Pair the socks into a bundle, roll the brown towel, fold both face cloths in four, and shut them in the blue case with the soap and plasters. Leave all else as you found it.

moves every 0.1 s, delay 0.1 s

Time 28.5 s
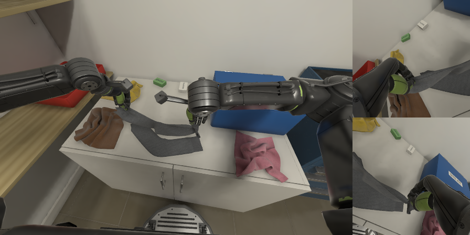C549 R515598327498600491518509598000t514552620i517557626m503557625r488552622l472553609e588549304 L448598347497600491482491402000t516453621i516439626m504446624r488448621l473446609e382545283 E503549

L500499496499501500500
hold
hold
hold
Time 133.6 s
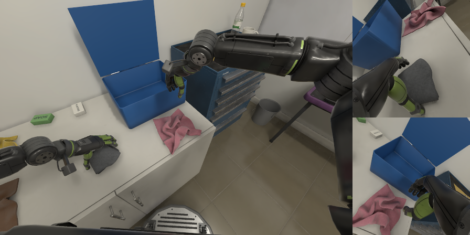C549 R500583358500600500441500580039t515520624i521575625m504574625r487575621l473577610e583532304 L420637314500600500441500419096t515521617i521384617m504383618r488381614l472384594e367555239 E503549

L501500499
L501501499
hold
L501500500
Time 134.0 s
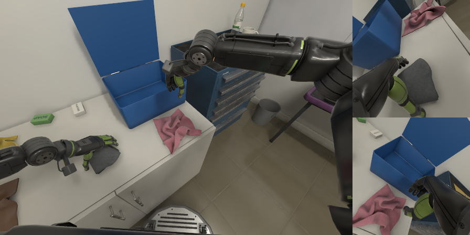C549 R500583358500600500441500580039t515520624i521575625m504574625r487575621l473577610e583532304 L420638314500600500441500419096t515524616i521382617m504381618r488381614l472384594e367555239 E503549

L501501500
L501501499
L501500499
L501500499
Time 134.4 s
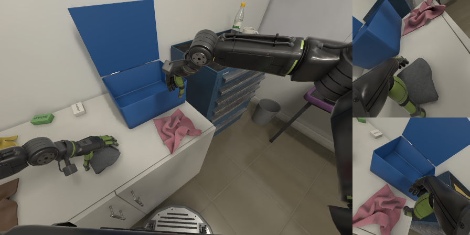C549 R500583358500600500441500580039t515520624i521575625m504574625r487575621l473577610e583532304 L420639314500600500441500419096t515524616i521382617m504381618r488381614l472384594e367555240 E503549

L501501499
L501501499
L501501499
Lt500497501i500503502m500503502r500503502l500503502
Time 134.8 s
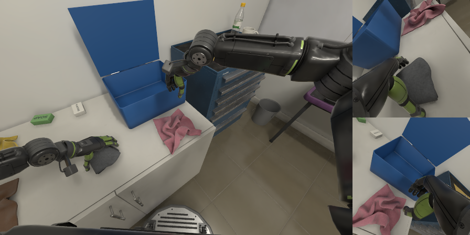C549 R500583358500600500441500580039t515520624i521575625m504574625r487575621l473577610e583532304 L420639314500600500441500419096t515524616i521382617m504381618r488381614l472384594e367555240 E503549

Lt500496502i500501501m500502501
Lt500499501i500502502m500502502
L501500499t500498501i500501500m500501500
Lt500493503i500504502m500503501
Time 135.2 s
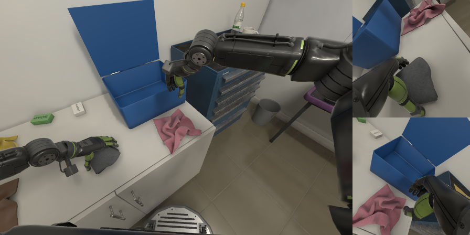C549 R500583358500600500441500580039t515520624i521575625m504574625r487575621l473577610e583532304 L420640314500600500441500419096t515521618i521384618m504384619r488384616l472387596e367555241 E503549

L501501499t500499500i500501500m500501500
Lt500498501i500502502m500501501r499503502l500502502
Lt500503500m500502502
Lt500499500i500501500m500501500r500505503l500505504
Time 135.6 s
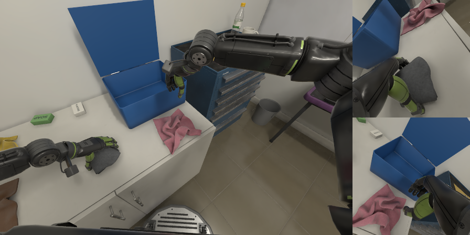C549 R500583358500600500441500580039t515520624i521575625m504574625r487575621l473577610e583532304 L420641314500600500441500419096t515518619i521386619m504385620r488385617l472388596e367555241 E503549

L501499499t500489503i500506502m500504501r500505503l500505504
Lt500498501i500501501m500501500r500505503l500505503
Lt500494502i500503502m500502501r500503502
Lt500489503i500506502m500503501
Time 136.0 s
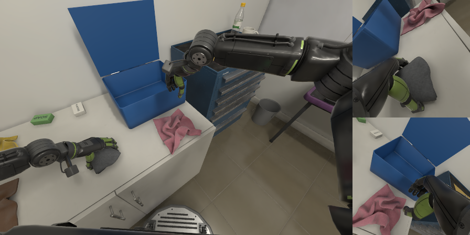C549 R500583358500600500441500580039t515520624i521575625m504574625r487575621l473577610e583532304 L420641314500600500441500419096t515513621i521390621m504389621r487391620l472394601e367555241 E503549

L501500499t500483504i500509503m500505502
L501501499i500507502r500501500l500500501
L501501499t500492501i500505501m500503501l500501501
Lt500494502i500505502m500504502r500505500l500504503
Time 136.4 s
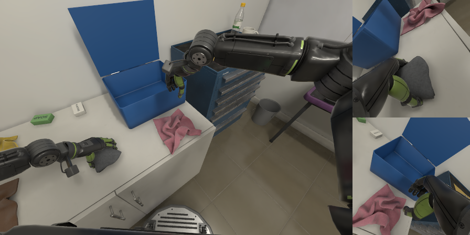C549 R500583358500600500441500580039t515520624i521575625m504574625r487575621l473577610e583532304 L420641314500600500441500419093t515502624i521397624m504393623r487393621l472395601e367555241 E503549

Lt501492502i500508503m500509502r500510500l500508504
Lt501494502i500506503r500508500l500505503
L500501499t500502500i500500501m500501501r500500501l501500500
Lt500511498i500495499m500494500r500494500l500495497
